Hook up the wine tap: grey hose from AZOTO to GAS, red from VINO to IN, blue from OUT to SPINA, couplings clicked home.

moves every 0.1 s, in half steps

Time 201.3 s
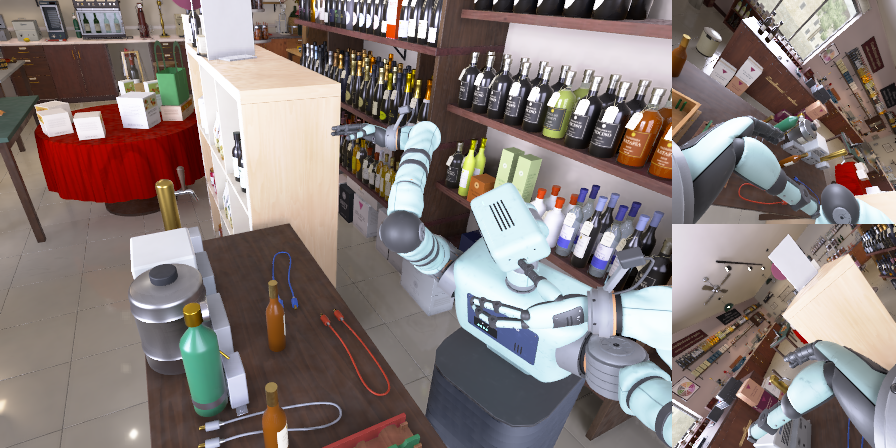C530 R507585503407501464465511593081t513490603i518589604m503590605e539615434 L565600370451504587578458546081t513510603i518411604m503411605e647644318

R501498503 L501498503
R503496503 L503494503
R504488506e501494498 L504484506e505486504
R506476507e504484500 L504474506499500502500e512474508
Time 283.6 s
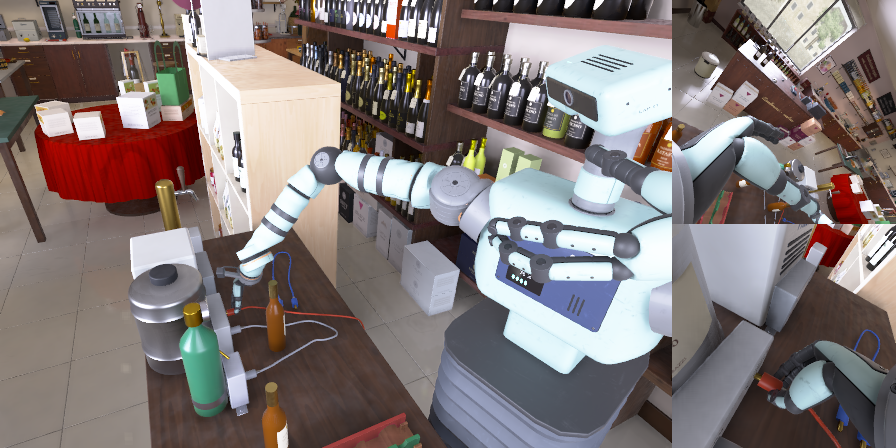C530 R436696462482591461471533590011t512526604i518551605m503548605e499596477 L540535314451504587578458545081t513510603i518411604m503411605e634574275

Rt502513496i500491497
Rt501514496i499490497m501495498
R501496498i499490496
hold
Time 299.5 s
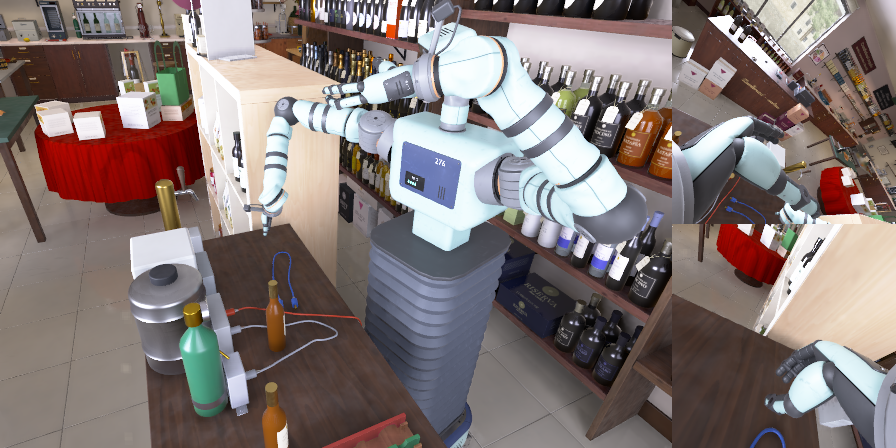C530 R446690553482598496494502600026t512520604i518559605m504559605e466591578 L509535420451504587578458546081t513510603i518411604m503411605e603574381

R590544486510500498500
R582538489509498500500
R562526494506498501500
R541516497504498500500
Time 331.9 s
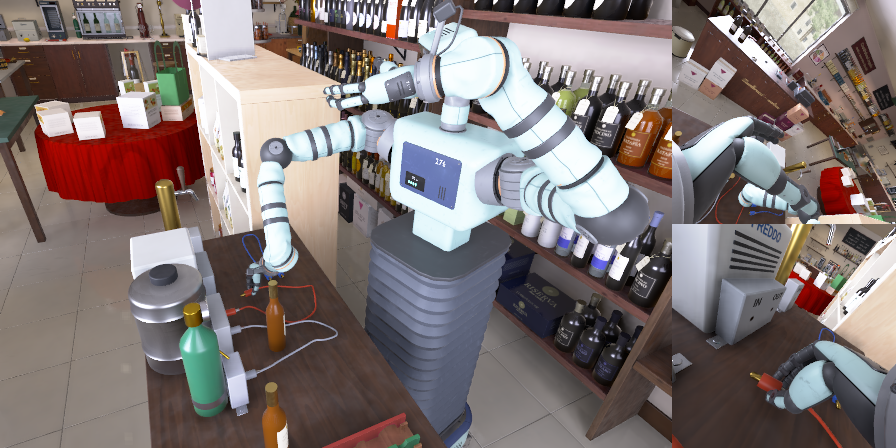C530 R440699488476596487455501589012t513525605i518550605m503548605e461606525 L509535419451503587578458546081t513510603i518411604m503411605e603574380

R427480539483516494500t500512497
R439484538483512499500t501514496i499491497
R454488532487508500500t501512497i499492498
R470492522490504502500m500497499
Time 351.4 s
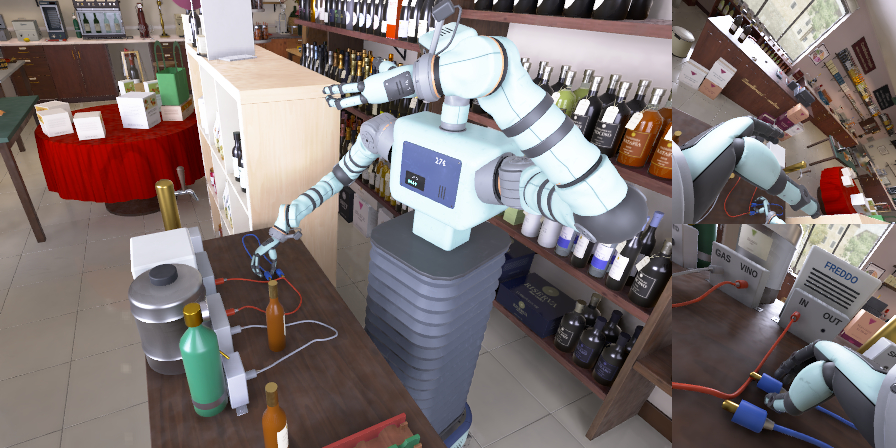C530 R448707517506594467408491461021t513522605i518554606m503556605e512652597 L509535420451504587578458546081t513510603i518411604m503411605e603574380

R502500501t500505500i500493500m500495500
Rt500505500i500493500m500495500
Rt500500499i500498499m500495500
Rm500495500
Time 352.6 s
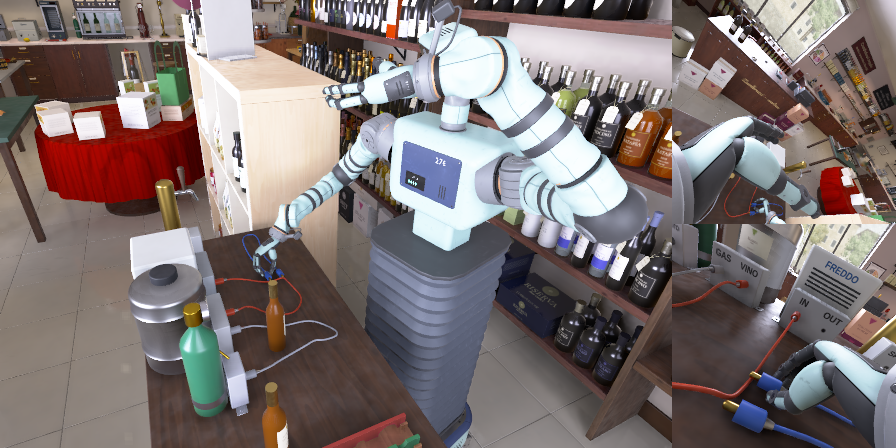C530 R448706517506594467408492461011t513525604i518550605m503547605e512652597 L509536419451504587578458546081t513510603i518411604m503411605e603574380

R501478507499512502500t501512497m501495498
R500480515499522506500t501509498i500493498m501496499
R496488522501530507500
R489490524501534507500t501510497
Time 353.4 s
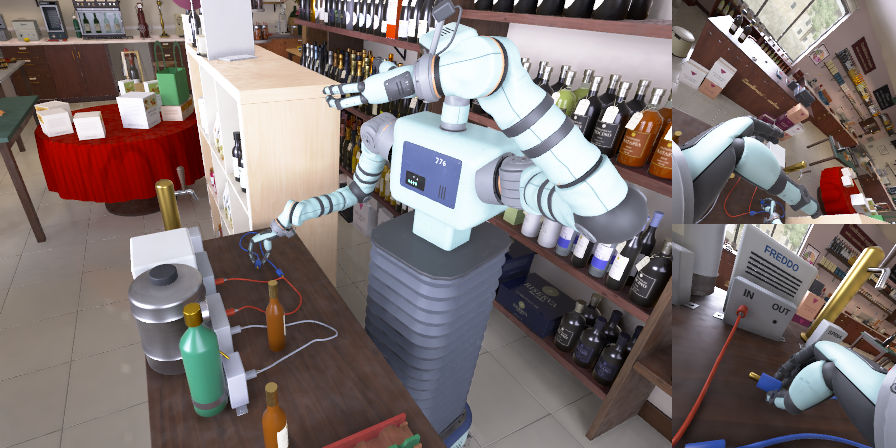C530 R439700526483594470401484506011t513524604i517549605m503546605e527664587 L509536419451504587578458546081t513510603i518411604m503411605e603574380

R457484526499536506500
R455482526500536504500
R456482524500536504500
R459486523500536504500
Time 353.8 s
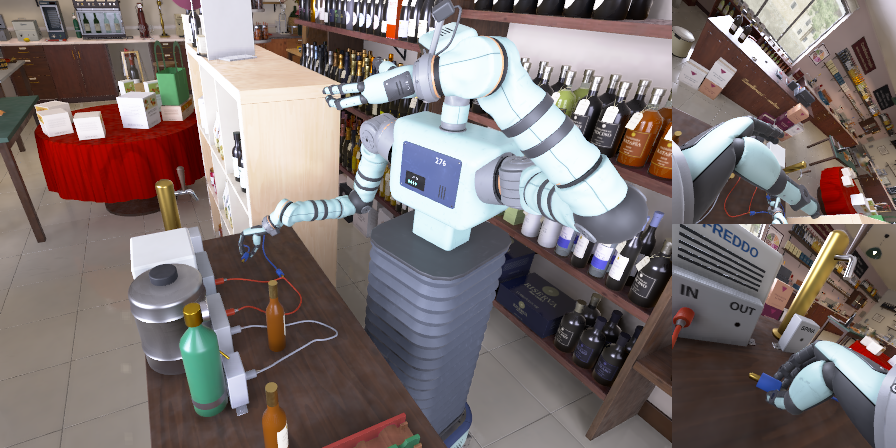C530 R429697532472593475407481532011t513524604i517549605m503546605e527669575 L509536419451504587578458546081t513510603i518411604m503411605e603574380

R460490524500536504500
R465494523498536504500
R467494524499538502500
R467494524499538502500e473506454
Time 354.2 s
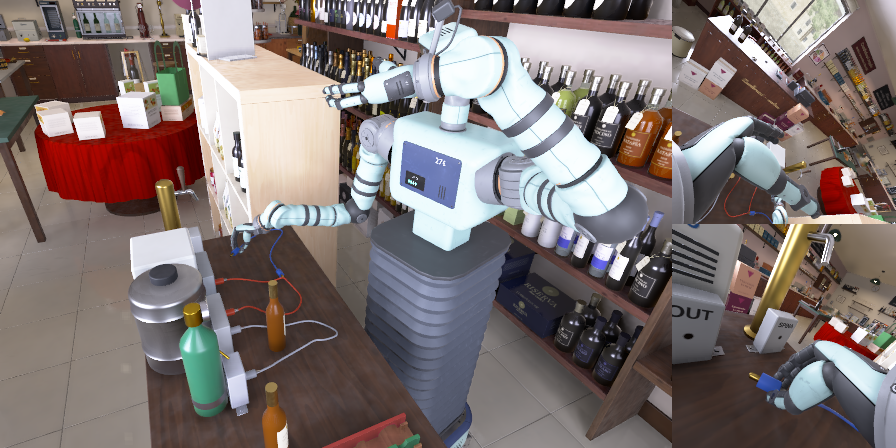C530 R421697537465592483420480557011t513524604i517549605m503546605e523672563 L509535419451504587578458546081t513510603i518411604m503411605e603574380

R467496524499536502500e466500469
R466496526499536502500e460496473
R465494528499536502500e458492467
R462492529499536502500
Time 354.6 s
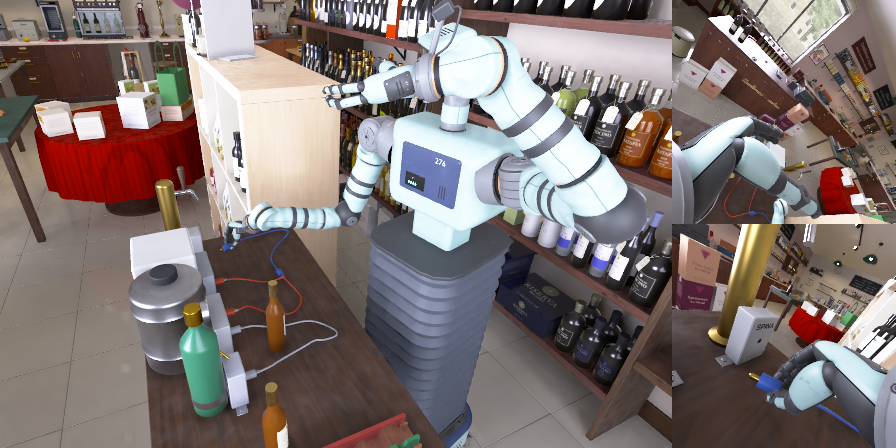C530 R413696544461592493439480577011t513524604i517549605m503546605e515671556 L509535420451504587578458546081t513510603i518411604m503411605e603574381

R461492528497534501500
R460494525498534499500
R460496524500534500500
R464496521500530500500i500490496
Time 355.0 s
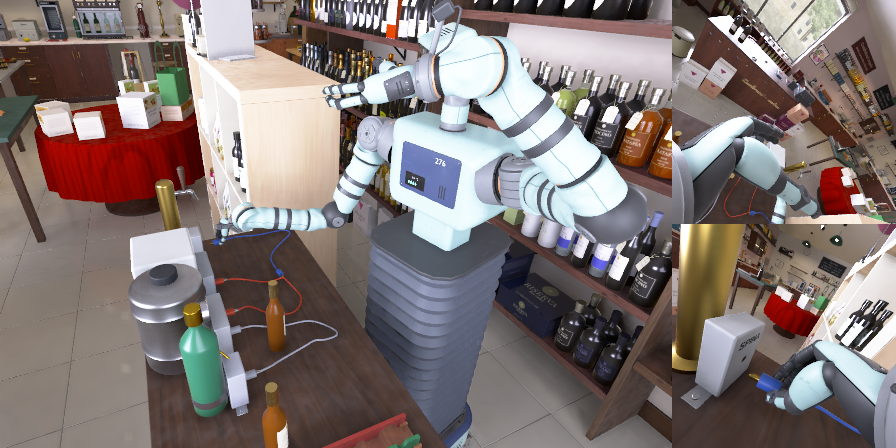C530 R404696549460592502461481590011t513524604i517549605m503546605e504668547 L509536419451504587578458546081t513510603i518411604m503411605e603574380

R472496518498526499500
R486496511500514500500
hold
Rt500509498i499494498m500497499
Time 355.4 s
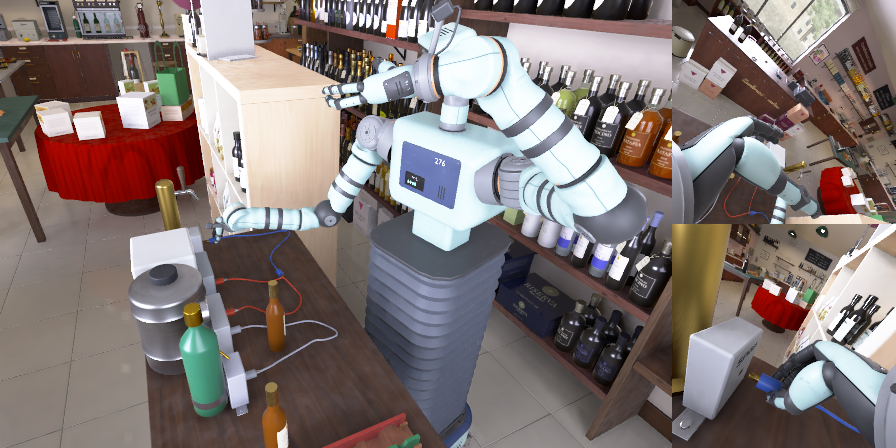C530 R401696551461592505469481593011t513524604i518549605m503546605e498665543 L508536419451504587578458546081t513510603i518411604m503411605e603574380

R502496501
Rm500497498
hold
R499498497
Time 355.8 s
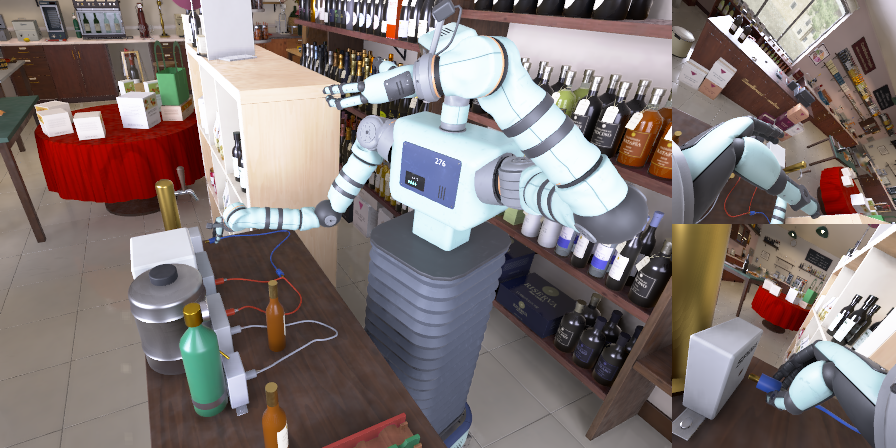C530 R400696551461592505469481593011t512524605i518549605m503546605e498665543 L509535419451504587578458546081t513510603i518411604m503411605e603574380

R494498495
R492498494
R495498497
R496496500
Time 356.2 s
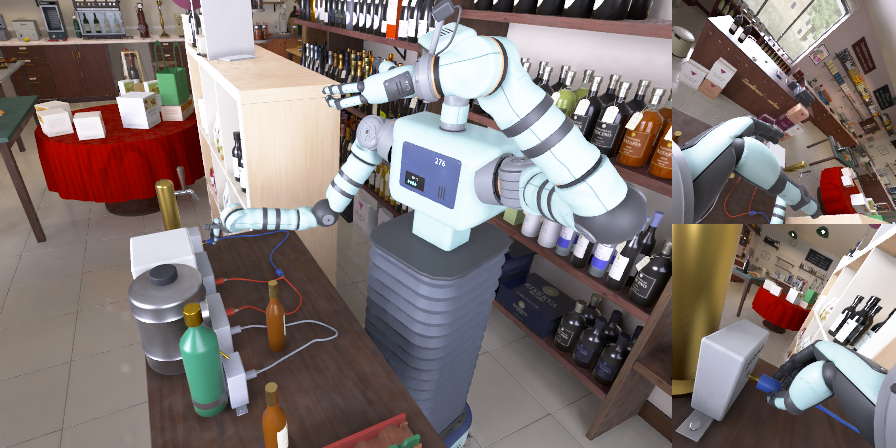C530 R399696550461592505469481593011t512524605i518549605m503546605e497664543 L509536419451504587578458546081t513510603i518411604m503411605e603574380

R495496497
R494496495499502502500
R494498495498504504500
R495500496498504504500
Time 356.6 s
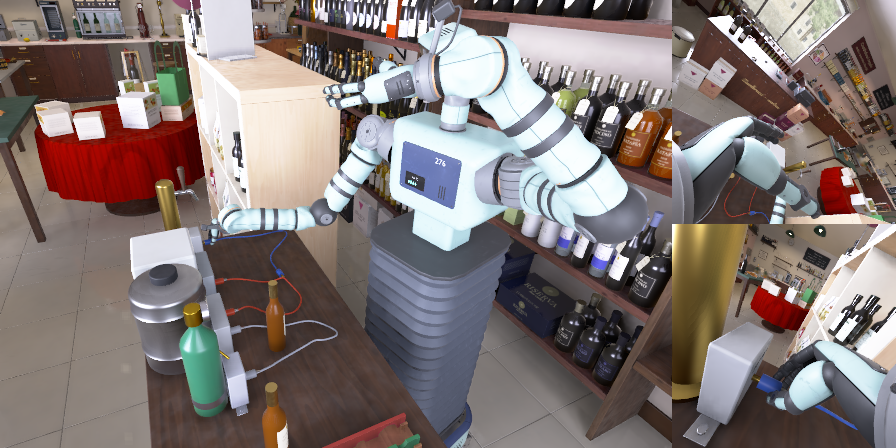C530 R397696549459591506471481594011t512524604i517549605m503546605e495663542 L509535420451504587578458546081t513510603i518411604m503411605e603574380

R497498497t502512497i500492497
Rt502513496i500491496m501496498
Rt503514496i499490496
Rt502514496i499490496
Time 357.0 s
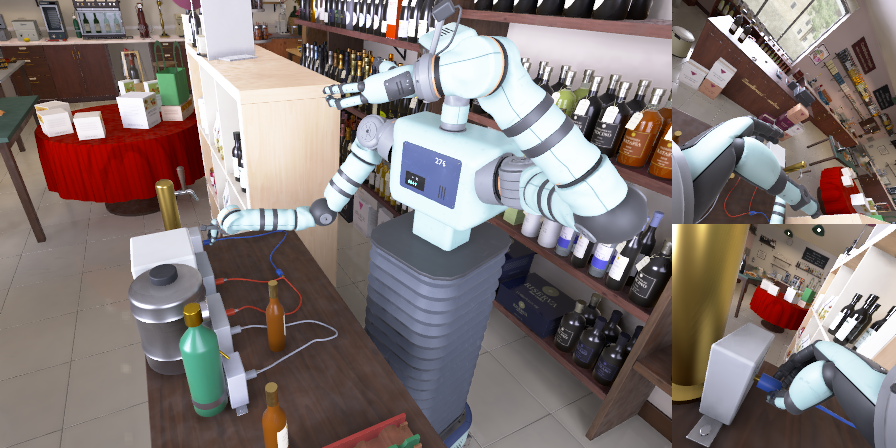C530 R397696549459591506472482594011t512524604i518549605m504546605e494662541 L509535419451504587578458546081t513510603i518411604m503411605e603574381

Rt502516495i499489496m500495498
R498496499t502521493i499486494m500493497
R495496496t502521492i499485494
R486498487t503522492i499484493m500492497
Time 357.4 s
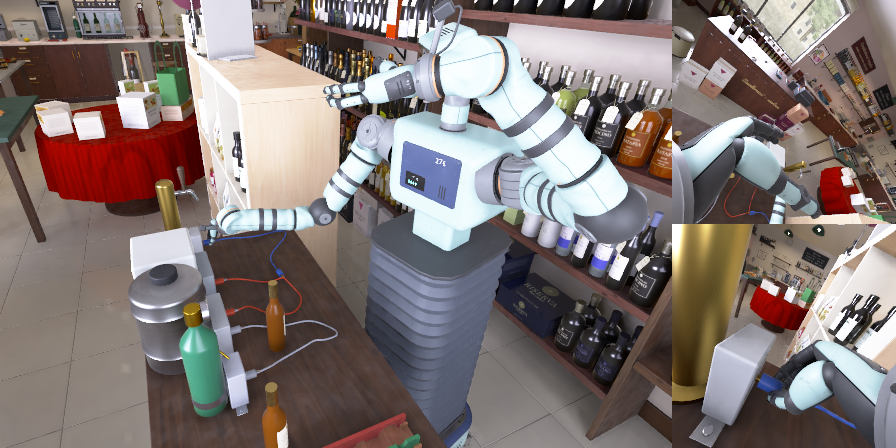C530 R396696548459591506472481594010t512525604i516549605m503546605e494662541 L509535420451504587578458546081t513510603i518411604m503411605e603574381

R477500478
R480500482
Rt505522492i503484494m502491496
hold
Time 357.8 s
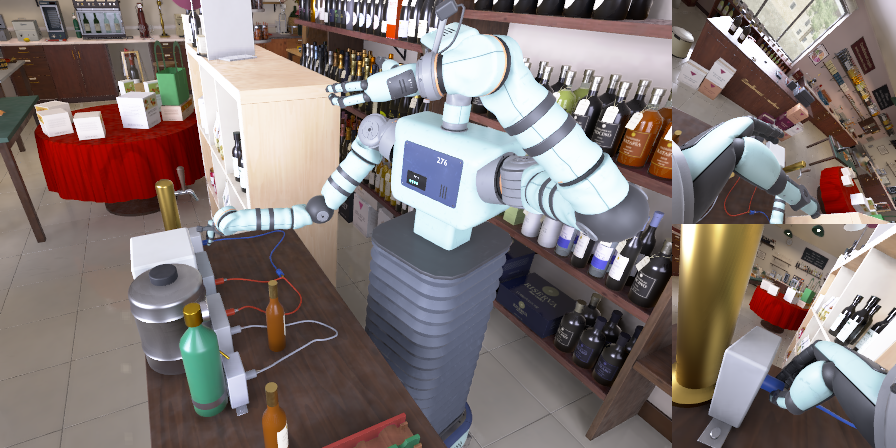C530 R394696547459591506472481594010t510527604i514551605m502548606e491660539 L510535421451504587578458546081t513510603i518411604m503411605e603574380

hold
hold
hold
R498500499
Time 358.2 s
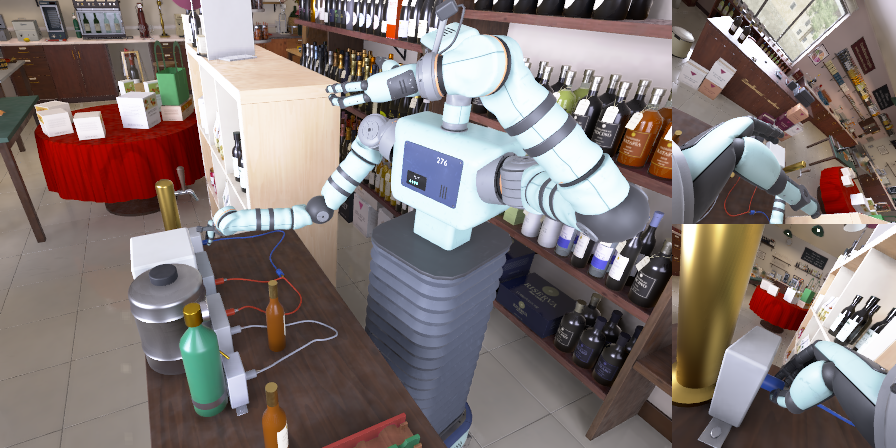C530 R395696547459591506472481594010t510528604i516551606m502549606e491660539 L510535420451504587578458546081t513510603i518411604m503411605e603574380

R505498509
R505498509e510510516
Re503504512
hold
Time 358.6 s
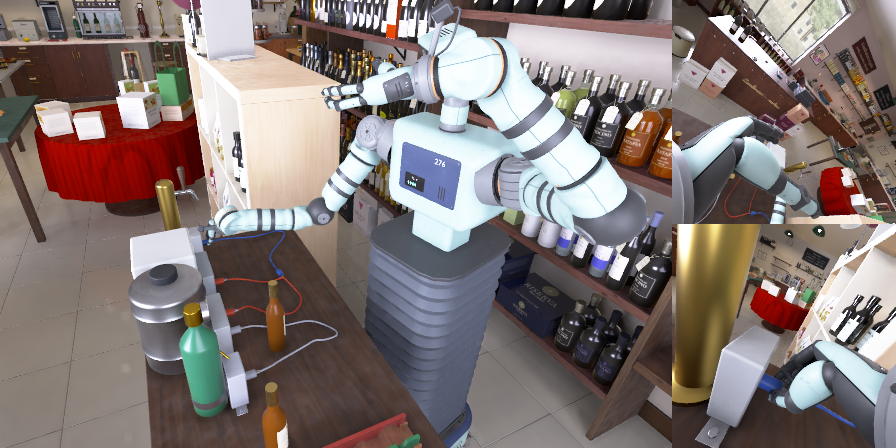C530 R395696548459591506472481594010t512527604i516550606m503548606e493662541 L508536419451504587578458546081t513510603i518411604m503411605e603574380

hold
Rt502515495i501489496m501494497
Rt502517494i501488496m501493497
Rt501509497i500494498m500497498
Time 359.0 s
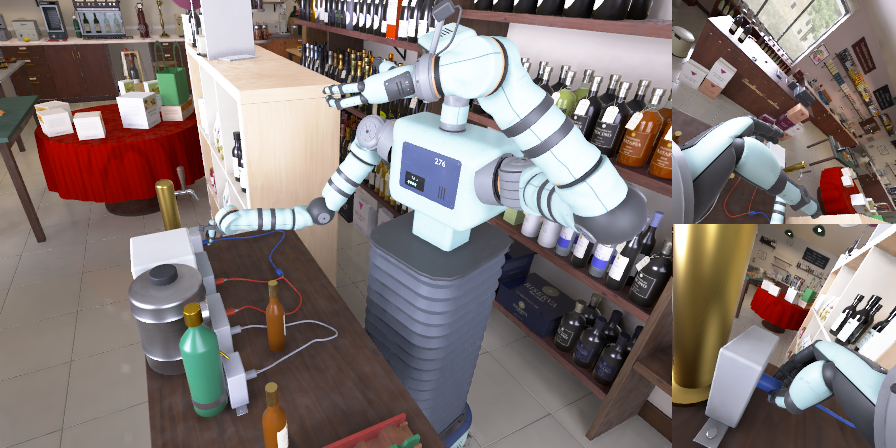C530 R395696548459591505472482594010t512526604i517550606m504547606e493662542 L509535419451504587578458546081t513510603i518411604m503411605e603574380

R504496502t500501500i499500500m499500500
Rt500499500i499501500m499501500
R504494502t500499500i499502500m500502500
R508488502t500499500i499502500m500502500
R511478501t500498500i499503500m500503500
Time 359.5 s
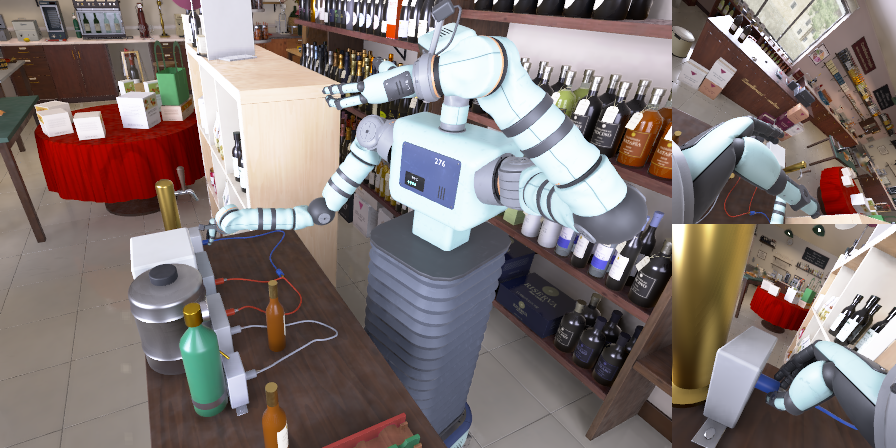C530 R396695548459591505472482594015t512523604i516552606m503549606e494662542 L509535420451504587578458546081t513510603i518411604m503411605e603574381

R511464501499494502500t500494500i500507500m500511500
R509450500498482504500t500496500i501506500m500509499
R511448501500472504500t501499500i502504500
R513450501503468503500
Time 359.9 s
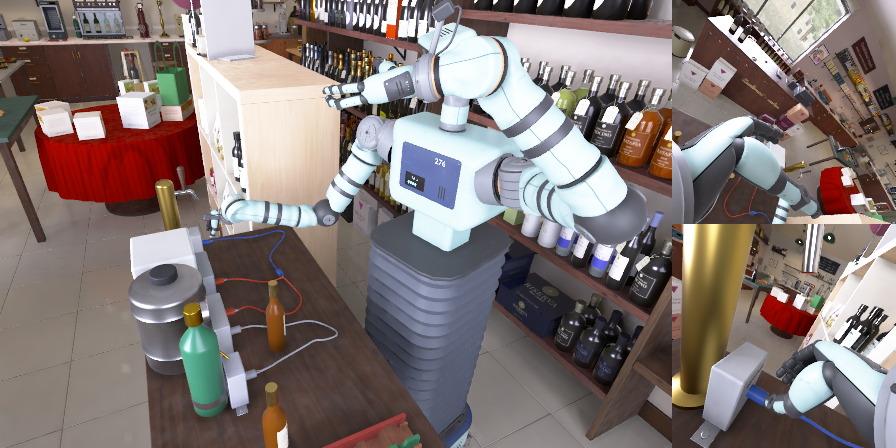C530 R397687548457590501463482591027t512519604i516558606m503558606e498665545 L509536419451504587578458546081t513510603i518411604m503411605e603574381

R518458499501466503500
R527470495502464501500m501500500
R535482492504464500500e535512549
R543494489505464498500e538512551
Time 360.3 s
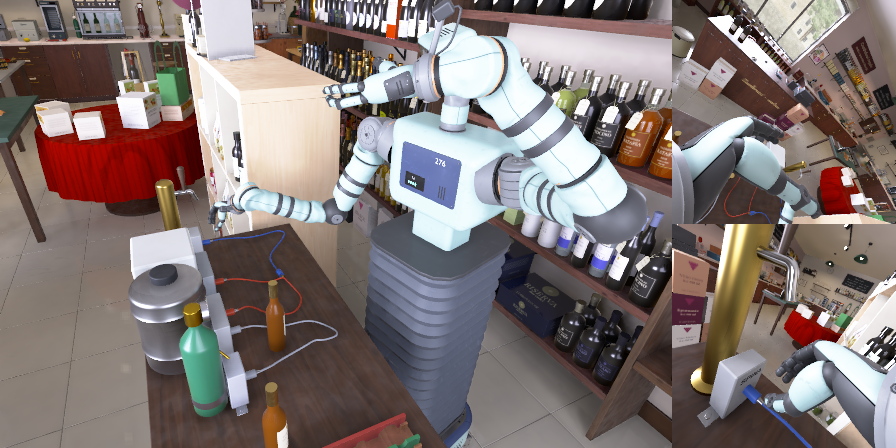C530 R403679547457590490438479576026t513520604i518559606m504559605e505668554 L509535420451504587578458546081t513510603i518411604m503411605e603574381

R549504485503464497500e542512548
R551508480503464497500e544508547
R552512478503464497500e543504546
R553516476502464496500e542500548
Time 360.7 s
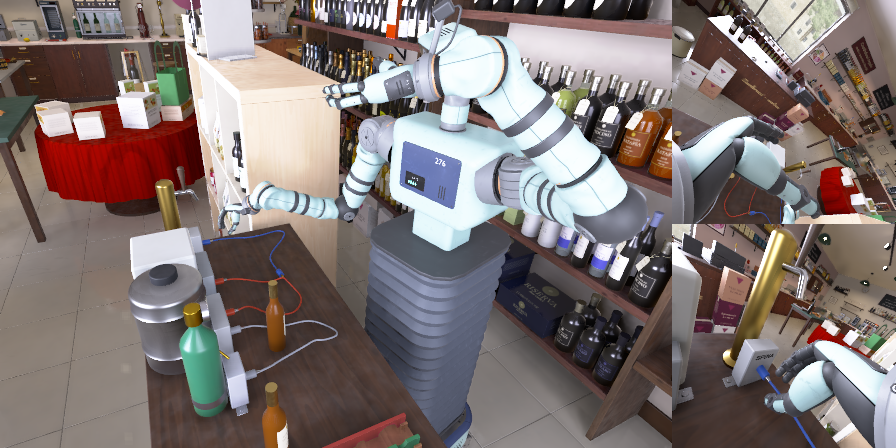C530 R414681542463591483419478555026t513520604i518559606m504559605e515670565 L509535420451504587578458546081t513510603i518411604m503411605e603574380

R553520476500466496500e539498549
R553520476500464496500
R555520477502464496500
R557520478500464496500
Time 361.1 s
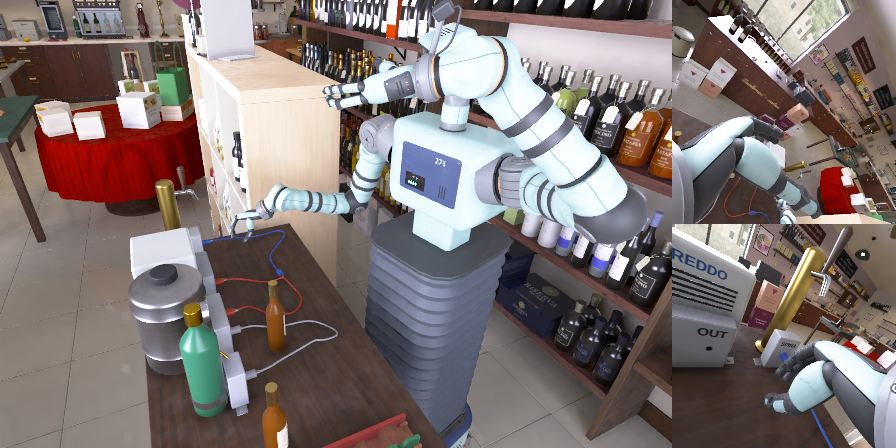C530 R426686536471593475407479530026t513520604i518559606m504559605e524669576 L509535419451504587578458546081t513510603i518411604m503411605e603574380

R556520479500464496500
R555522481500464496500
R554522483501464494500
R551520486501464494500
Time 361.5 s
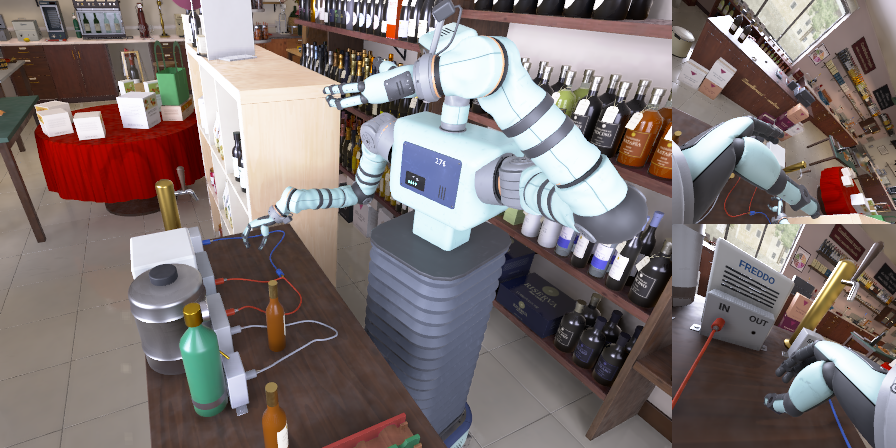C530 R439691531482594470402482503026t513520604i518559606m504559605e529664587 L509535419451504587578458546081t513510603i518411604m503411605e603574380

R548518487499466493500
R543518487499466493500
R540516490499464493500
R536516493499466493500e472454551
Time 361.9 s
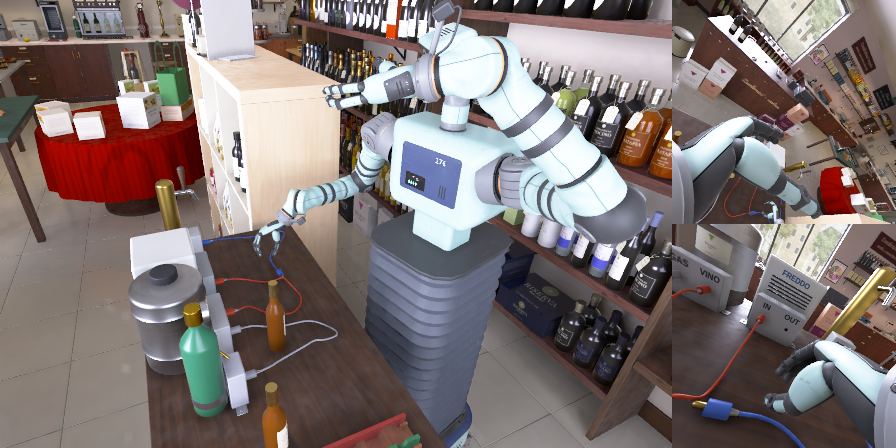C530 R449695527495594467404487477026t513520604i518559606m504559605e528657598 L509536419451504587578458546081t513510603i518411604m503411605e603574380

R530514492499468493500
R523512493499472493500
R514506498500480496500
hold
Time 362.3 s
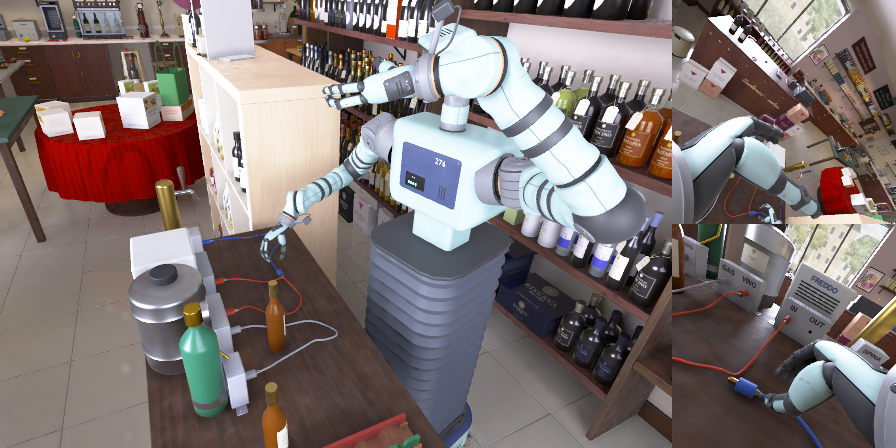C530 R455698526506594467410491457026t513520604i518559606m504559605e522649605 L509535420451504587578458546081t513510603i518411604m503411605e603574381

R502498501499498497500
hold
R502496501500500500500
hold
R503500499
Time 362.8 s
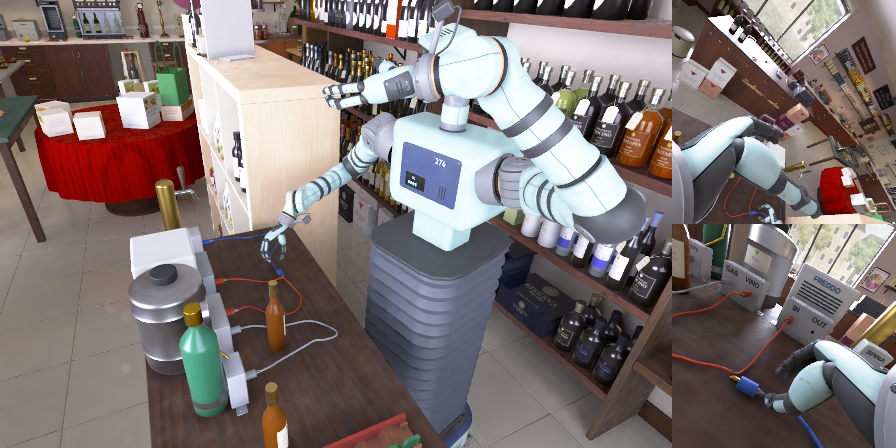C530 R455698526507594466410492456026t513520604i518559606m504559605e521648605 L509536420451504587578458546081t513510603i518411604m503411605e603574381

R506508492
R509516484502498501500
R510522483
R510524483
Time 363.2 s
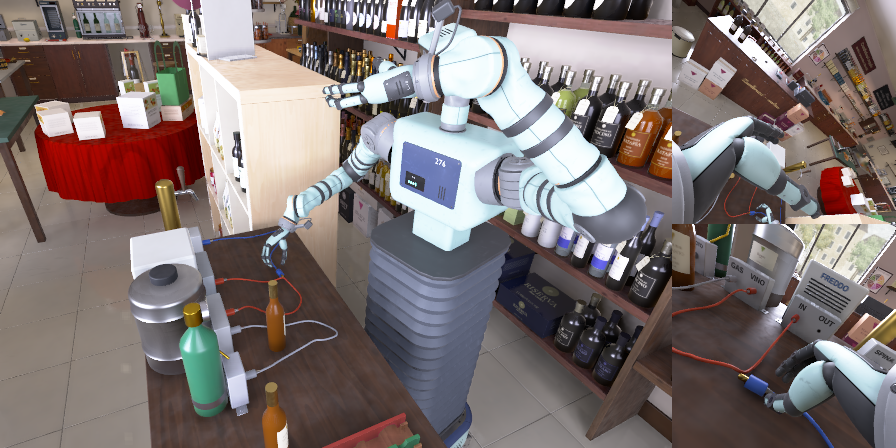C530 R456702523508594467411492456026t513520604i518559606m504559605e522651602 L509536420451504587578458546081t513510603i518411604m503411605e603574381

R509522484
R508516488t500503500i500495500m500497500
R507508494t500505500i500493500m500495500
R503502499t500505500i500493500m500495500
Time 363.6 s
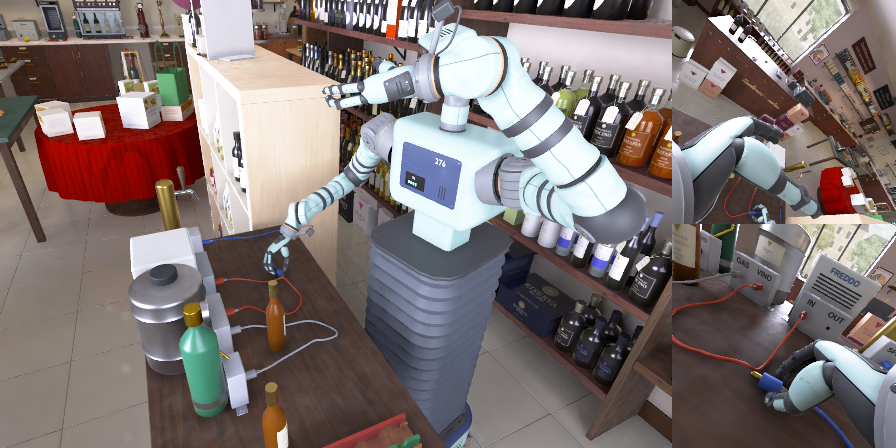C530 R458707520508594467411492456021t513522605i518555606m504556605e523654599 L509536419451504587578458546081t513510603i518411604m503411605e603574381

R501500503t500504500i500493499m500495500
Rt500499500i500493499m500495500
Rt500499500i500498500m500495500
Rm500495500
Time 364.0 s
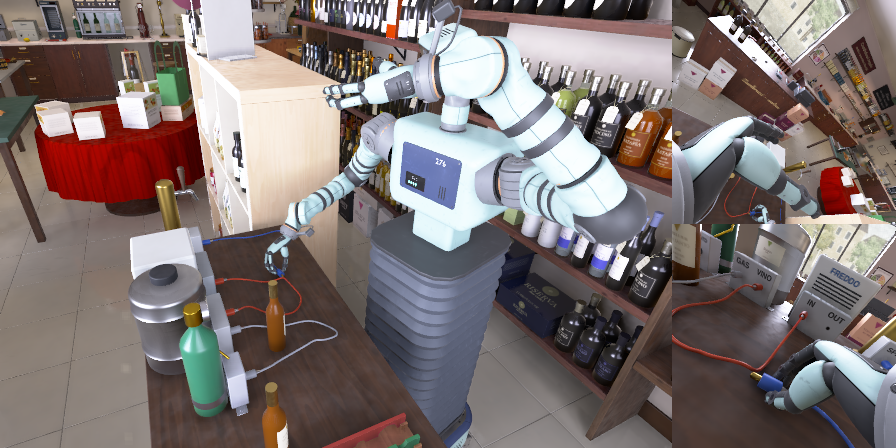C530 R458706520507594467411491456016t513523605i518550606m504552605e523654599 L509536419451504587578458546081t513510603i518411604m503411605e603574381

Rm500495500
Rm500495500
Rm499494500
Rt500505499i500496499m500499499
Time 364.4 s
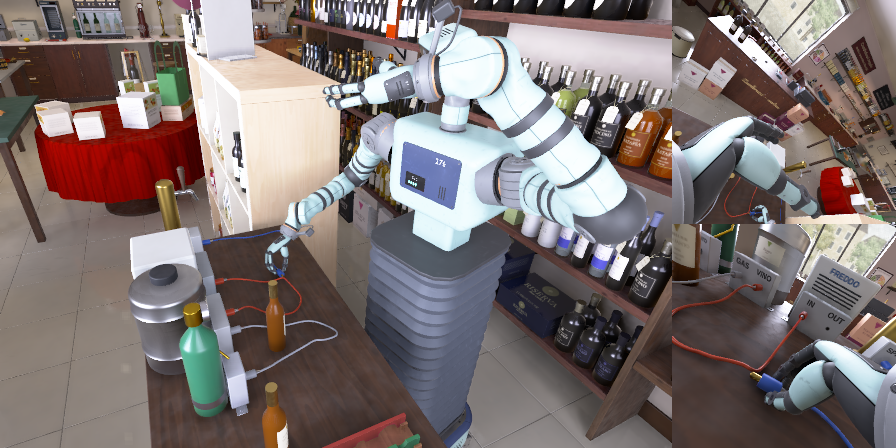C530 R458706520507594467411491456015t513522605i518550606m504549606e523654599 L509536419451504587578458546081t513510603i518411604m503411605e603574381

R504502502t500511497i500492497m500498498
Rt501516495i499489496m500496497
Rt501517495i499489496m500495498
hold
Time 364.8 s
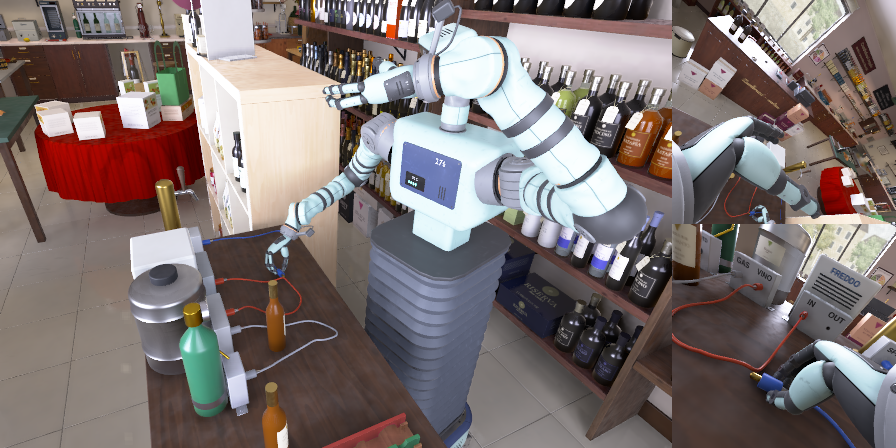C530 R458707520507594467411491456012t512524604i518549606m503548604e523654599 L509536419451504587578458546081t513510603i518411604m503411605e603574381

R499492502500502500500
R494476504501506498500
R485464504502514496500t502510497i500491497m500497499
R471464502503526497500
